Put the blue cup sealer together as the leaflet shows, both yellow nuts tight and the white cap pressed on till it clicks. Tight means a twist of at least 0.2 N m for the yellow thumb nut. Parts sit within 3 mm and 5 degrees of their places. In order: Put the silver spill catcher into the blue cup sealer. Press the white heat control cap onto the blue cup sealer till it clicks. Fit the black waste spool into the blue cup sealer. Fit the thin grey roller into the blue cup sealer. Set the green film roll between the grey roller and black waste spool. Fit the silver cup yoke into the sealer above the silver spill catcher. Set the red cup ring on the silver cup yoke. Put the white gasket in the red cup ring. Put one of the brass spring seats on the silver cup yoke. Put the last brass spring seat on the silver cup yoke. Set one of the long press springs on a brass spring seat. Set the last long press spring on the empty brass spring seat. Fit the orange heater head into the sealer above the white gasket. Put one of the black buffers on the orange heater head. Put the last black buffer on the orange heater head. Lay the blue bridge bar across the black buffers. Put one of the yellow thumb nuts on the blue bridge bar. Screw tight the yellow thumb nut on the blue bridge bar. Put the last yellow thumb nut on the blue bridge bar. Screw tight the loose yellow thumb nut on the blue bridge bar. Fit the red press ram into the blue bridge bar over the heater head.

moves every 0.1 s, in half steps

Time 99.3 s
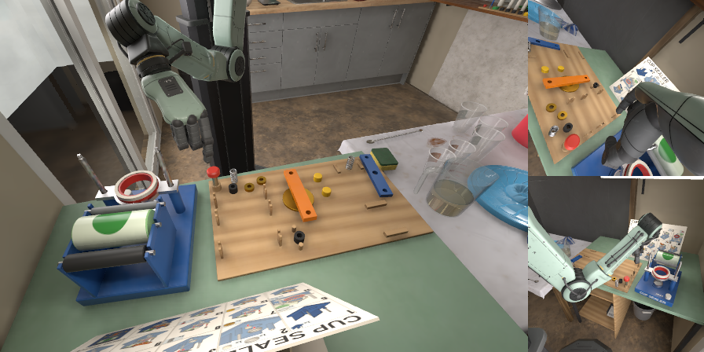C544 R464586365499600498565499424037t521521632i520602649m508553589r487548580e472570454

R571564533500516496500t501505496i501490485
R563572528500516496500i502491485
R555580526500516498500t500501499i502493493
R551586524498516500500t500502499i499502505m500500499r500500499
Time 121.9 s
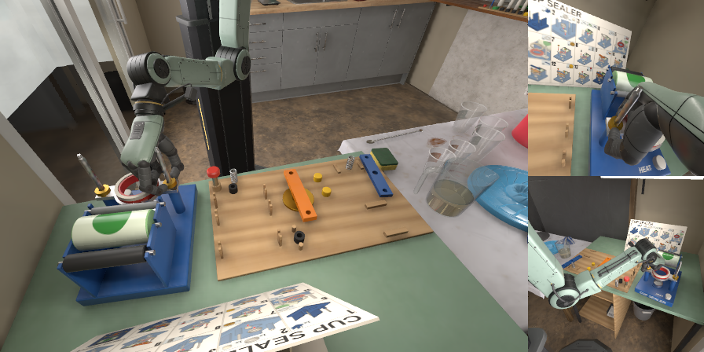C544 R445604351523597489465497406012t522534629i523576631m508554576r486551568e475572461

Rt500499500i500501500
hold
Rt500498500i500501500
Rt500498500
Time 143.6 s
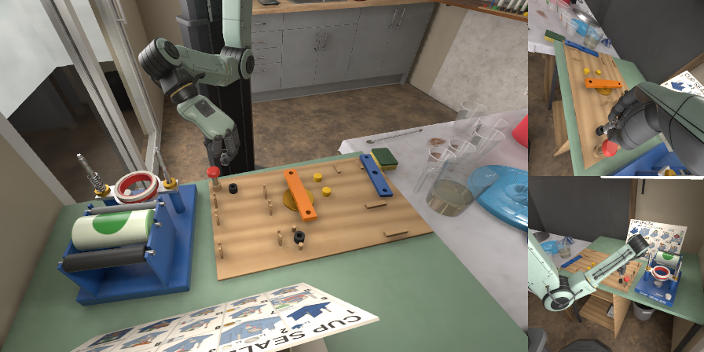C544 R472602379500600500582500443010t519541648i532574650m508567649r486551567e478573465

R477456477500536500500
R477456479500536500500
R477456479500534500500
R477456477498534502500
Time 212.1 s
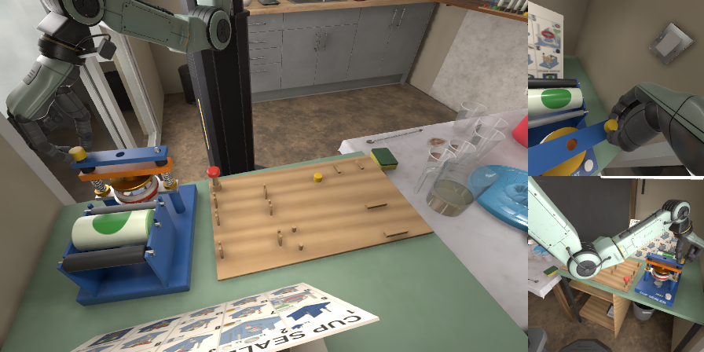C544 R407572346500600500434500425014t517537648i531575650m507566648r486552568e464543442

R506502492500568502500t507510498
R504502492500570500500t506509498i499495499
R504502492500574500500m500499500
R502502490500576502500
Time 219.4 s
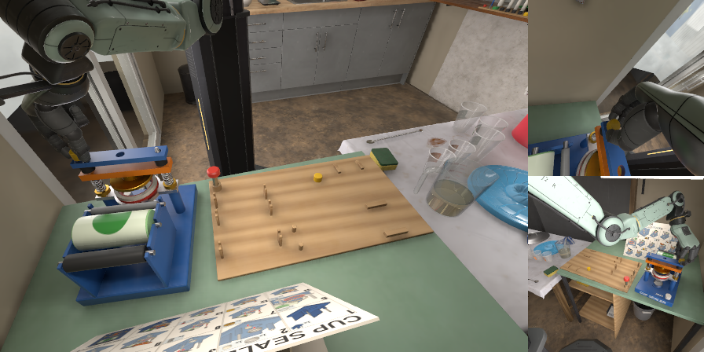C544 R408573346499600500414500551016t521538648i531574650m507573648r487552567e464526415

Rt502510497i499495498
R498498500500498500500t501505499i499498499m500498499
R494496498500494500500t501500500i500500501m500500501
R494496498500484500500t500499500i500501500m500501500
R496496498500468500500m500501500
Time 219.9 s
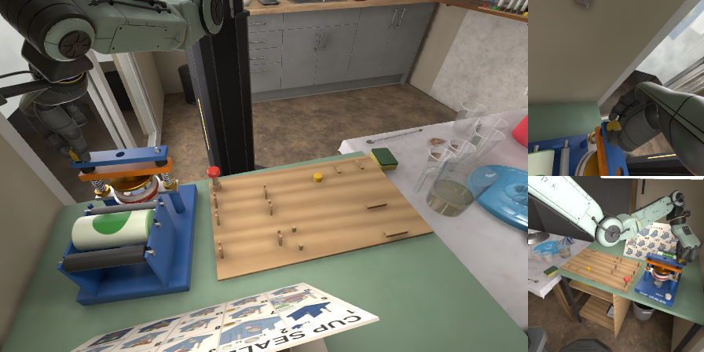C544 R408573345500600500411500546019t520536649i531575650m507573649r487552567e464527416

R496498500500448500500t500500499i500502500m500501500
R498500500500430500500i500502500m500502499
R500500502500422500500t500499499i500503500m500503499
R500500504500422500500m500502500
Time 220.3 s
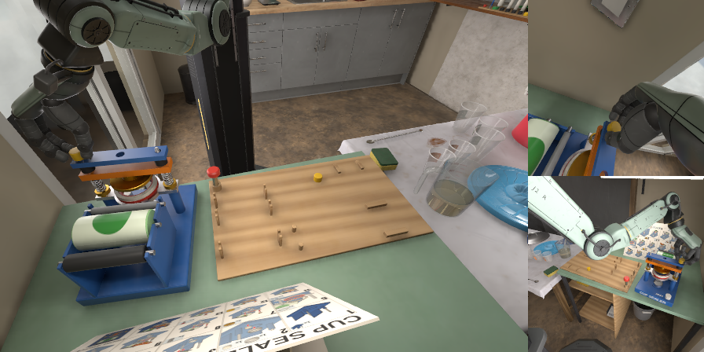C544 R407573345500600501400500505023t521534648i531577650m507575648r487552567e466536428

R500500504498424500500
R500500502498426500500t500501500
R500500500498430500500
R500502500498432500500
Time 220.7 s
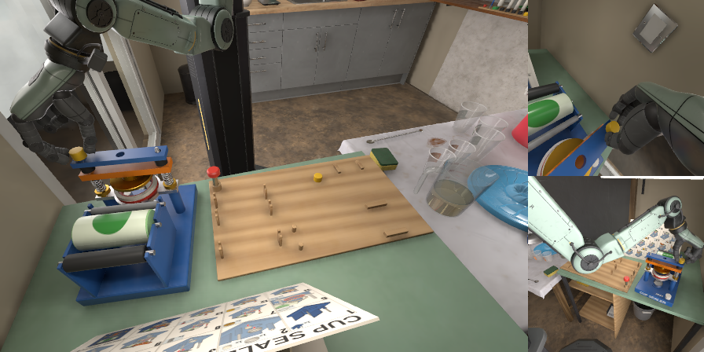C544 R407572345499600501413500450026t521533648i531579649m507577649r487552567e465542439

R500502502500432498500
R500500502500432498500
R500500500498432498500t500502500
R500502500498432498500
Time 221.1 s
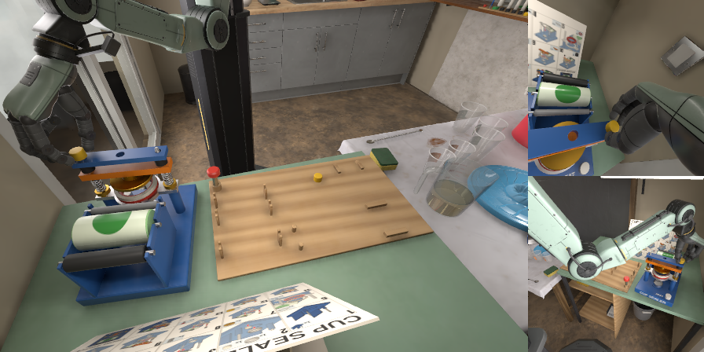C544 R407572345499600501456500410025t521534648i531579649m507577649r487552567e461542443

R500502500500432498500
R500500500500432498500
R500500500500430498500t499501500
R500500500500426498500
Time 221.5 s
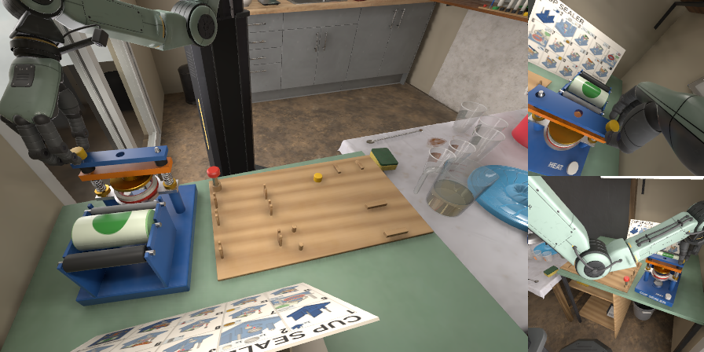C544 R407573345499600500507500400024t521534648i531579649m507577649r487552567e452538440

R500500500500424498500t498499500i500499500m501500501r500497513
R500500500500420496500t499498500i500497500m501498501
R500498500502420496500m501497501r500498510
R500498500502430498500i500497500m500496500
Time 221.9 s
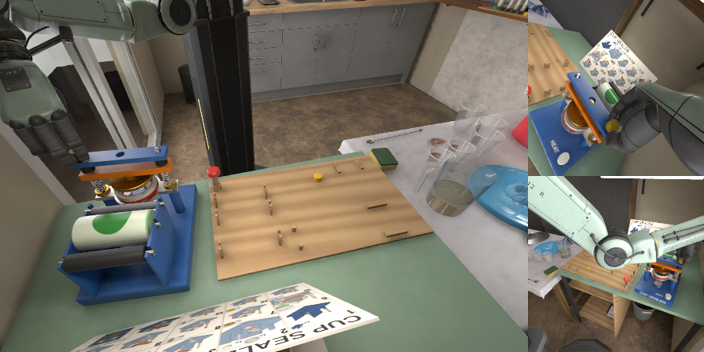C544 R407573345499600500562501422024t519533648i531577650m508575650r487549579e441527430

R502498500500446498500i500501500m500499500
R502498500500486498500t500504500i500499500r500500499
R502498502500530498500t501509498i499497499m500498498r500500497
R502498504500560500500t501513497i499494499m500495498r500500496
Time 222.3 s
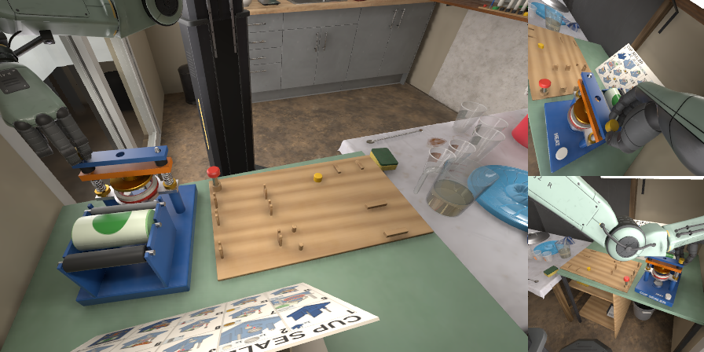C544 R407573345500600500571500430020t519536648i531576650m508573649r487548579e438524427

R502500502500576500500m500495498r500500496
R502500500500580500500i499494499r500500497
R502498500500580500500t502510498m500495499r500500497
R502500500500578500500t503510498i499494498r500500497
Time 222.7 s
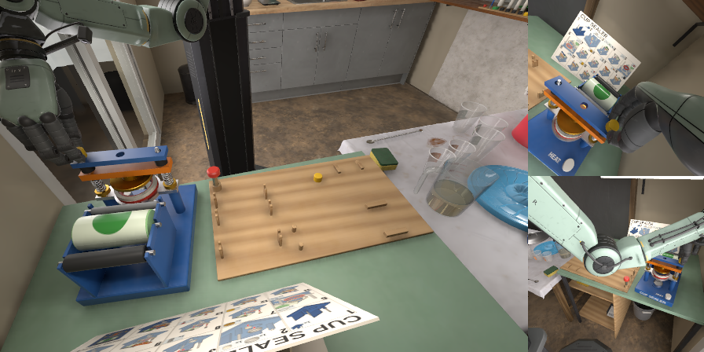C544 R407573345500600501520501402017t518537648i530575650m508572649r487548574e449536438

R502500500498572502500r500501497
R502500498500570502500t503511497r500501497
R502500498500570502500
R502498498500568502500r500501497
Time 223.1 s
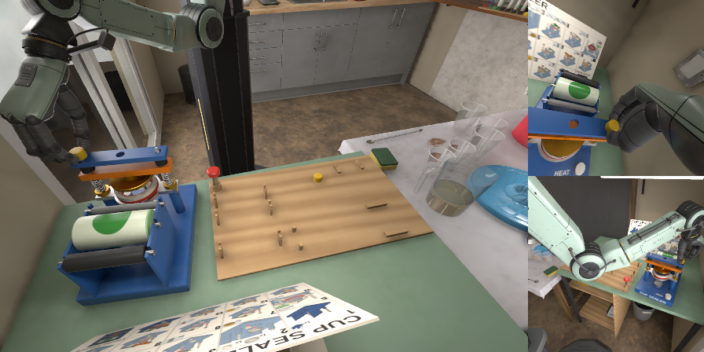C544 R407573346500600500466500406017t519536648i530574649m508571649r487549570e459542443

R502498498500568502500
R502500496500568502500
R502498496500568500500r500502499
R502498496500568500500
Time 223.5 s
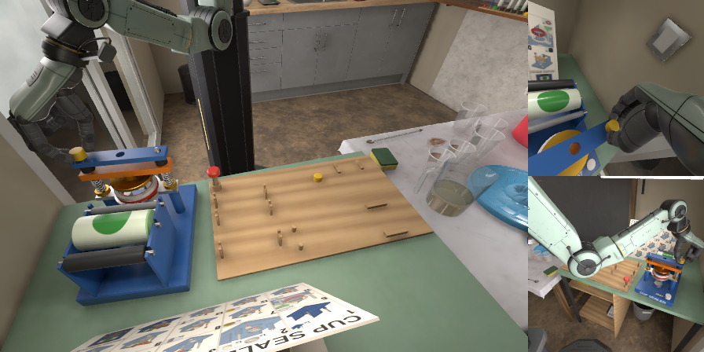C544 R407573346501600500424501435017t518536648i530574649m508571649r487551568e464542441

R500500496500570502500
R500498496500572502500
R500498496500574502500
R500498494502578502500
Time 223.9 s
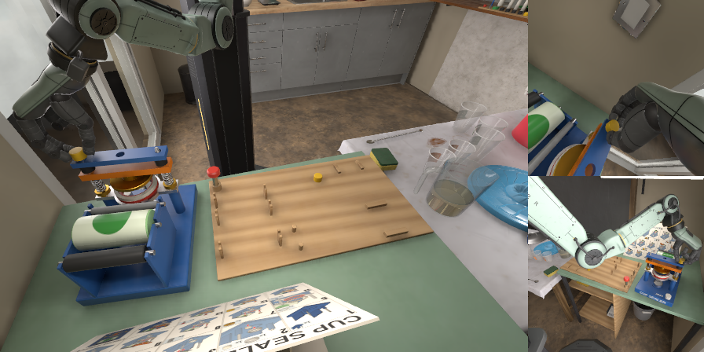C544 R407573346500600500403500477017t518536648i530574649m508571649r487552567e466539433

R500498494502582500500
R498498494500580500500t505512497
R498498496500566502500
R498496496502548502500t503508499i500497500m499497499
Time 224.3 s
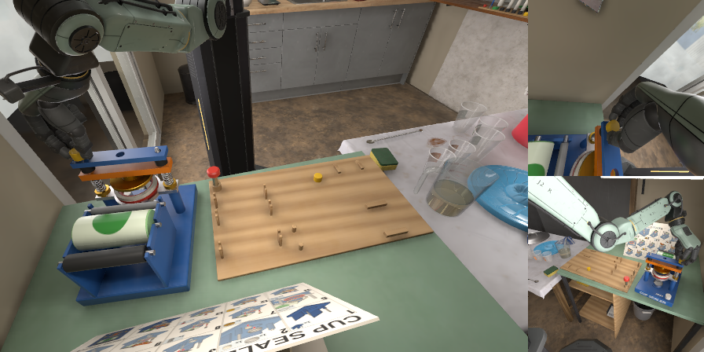C544 R408573346500600499407500536017t518536648i530574649m508571649r487552567e464529418

Rt501502500i500499500m500499500
R496498496500498500500t500499500i500500499m500501500
R496498496500476500500i500501500
R498498498500456500500t501500500i500502500m500501500
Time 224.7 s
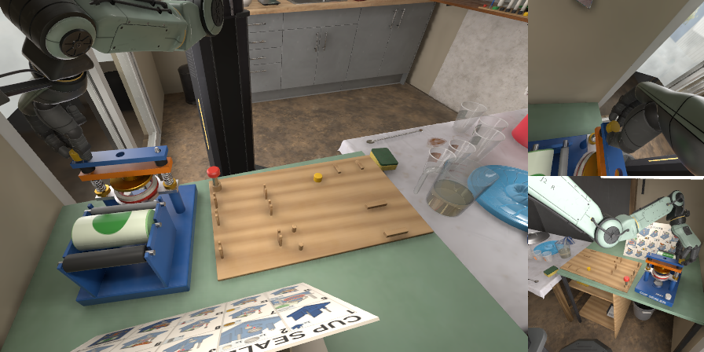C544 R407573345500600500409500542021t517534648i531574649m508573650r487552567e464528417

R500500500500436500500t501500499
R500500500500424500500t500498499i500502500m500502499
R500500500500422500500
R500500502498424500500
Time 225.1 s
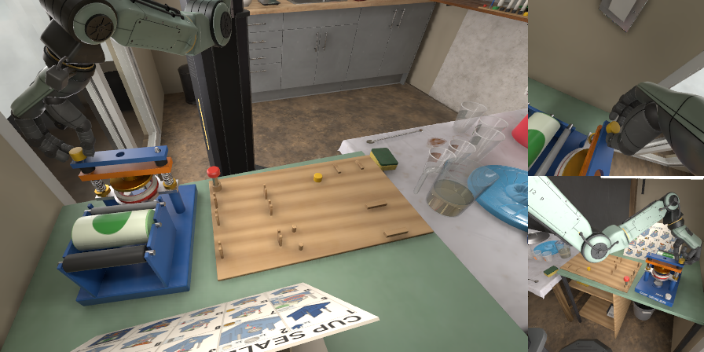C544 R407572345500600501401500489025t518532648i531577649m508575649r487552567e466537430

R500502502498426500500m500502500r500499502
R500502500500428500500t501501501i500501500m500504501r500498506
R500500500500432498500i500502500r500499506
R500500500498432498500r500499507
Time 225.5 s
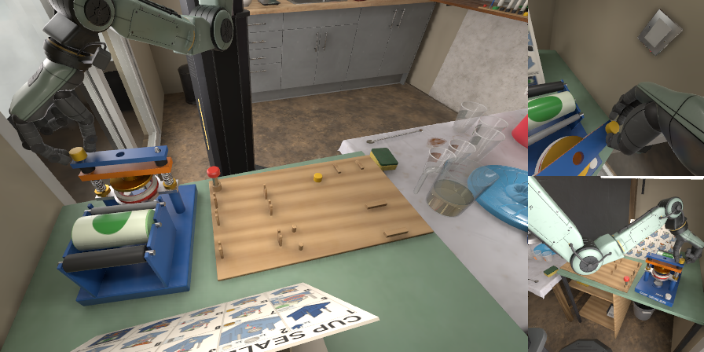C544 R407573345499600501421500438027t518532648i531578649m508579650r487550573e465542440

R500500500498432498500m500501500r500498505
R500502502498432498500t501500500r500498504
R500502502498434498500
R500500500500434498500r500500501
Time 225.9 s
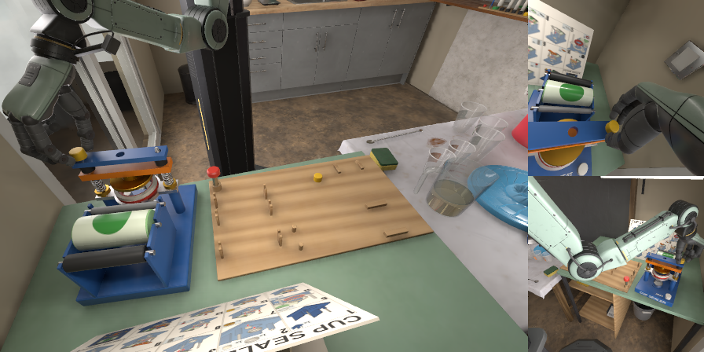C544 R407573345499600500463500407028t519532649i531579650m508579650r487548578e460542443

R500500500500432498500r500500501
R500500500500430498500r500500501
R500500500500428498500r500500501
R500500500500424496500t500501500m500499500r500500501
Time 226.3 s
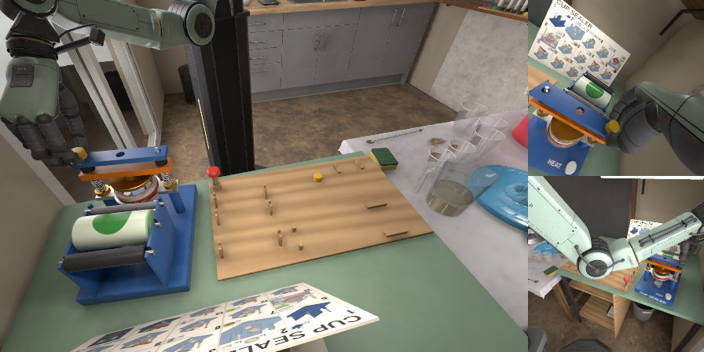C544 R407573345498600500516500401028t519532649i531579650m508579650r487548579e451537439

R500500500502422496500t500505500i500497500m500495500
R500500500502420498500
R502498500502426498500t500504500i500496500m500495500
R502498500502438498500t500499500i500496500m500497500
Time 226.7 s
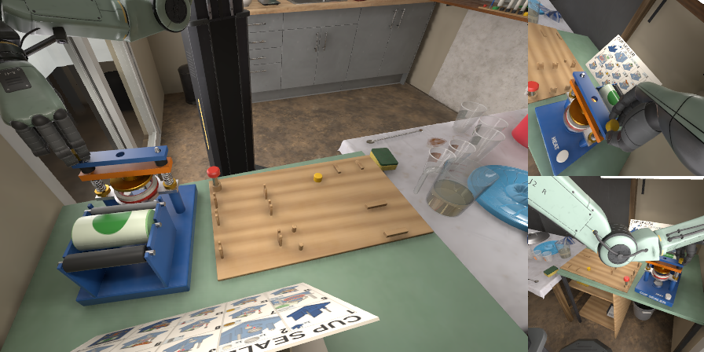C544 R407573345499600500568501427020t520536649i531577650m508574650r487548580e439526429

Rt500502500i500501500m500499500
R502498502500514498500t500507498i500499499m500498499r500500498
R502498502500550498500t501512497i499497499m500496498r500500496
R502498502500570500500i499495499
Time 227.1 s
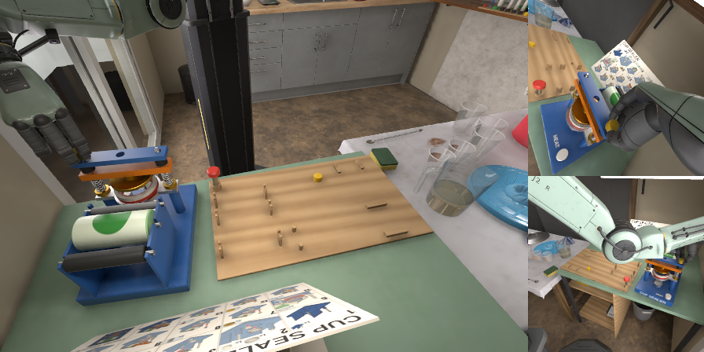C544 R407573345500600500565500424018t518537648i531576649m508573649r487548578e440526429

R502498502500580500500t503511497m500496498r500500496
R504498500500580500500i499495498r500500497
R504498498500578500500t503512497i499494498m500495498r500500497
R502498498498574500500r500501497
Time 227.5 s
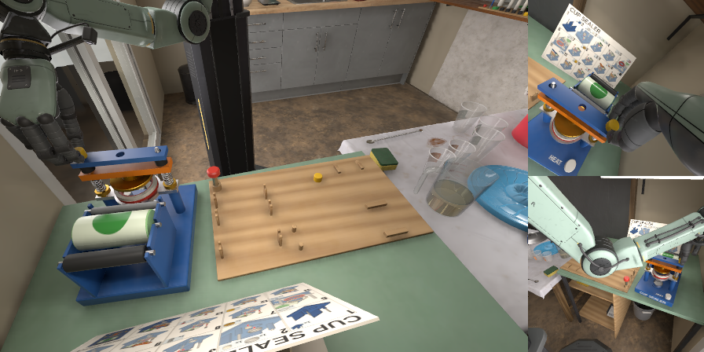C544 R407573346500600501511501401017t518538648i530575649m508572649r487548573e451537439

R502498498498570502500r500501497
R504498498500570502500
R504498496500568502500r500501497
R502498496500568502500
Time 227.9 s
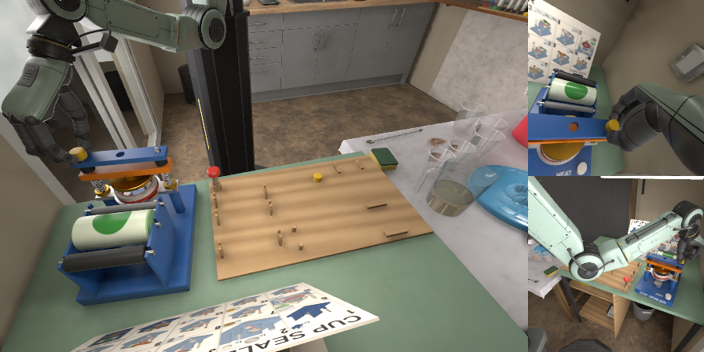C544 R407573346500600501459501409017t518537648i530575649m508572649r487550570e460542443

R502498496500568502500
R502498496498568502500t504513497r500502499
R502498494498568502500
R500498494500570500500
